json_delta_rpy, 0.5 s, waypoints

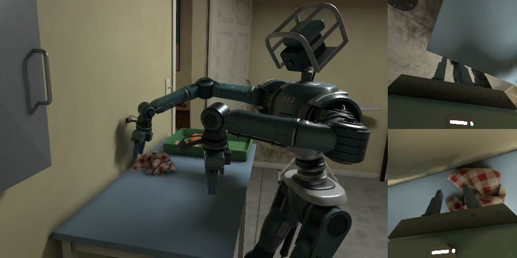R 633 -318 81, 19 -12 -97, -45 -89 2, 48. L 445 292 182, -2 -17 -98, -16 -97 17, 26. Base. Camera 658 1111 561, -19 -95 -25, -98 19 2

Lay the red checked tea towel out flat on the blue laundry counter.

{"right": {"position": {"x": 0.2, "y": -1.9, "z": -7.6}, "rotation": {"roll": -0.5, "pitch": 0.2, "yaw": 2.4}}, "left": {"position": {"x": 0.1, "y": -0.1, "z": 0.1}}, "base": {"forward": -0.1, "left": -0.1, "turn_left": 0.0}}
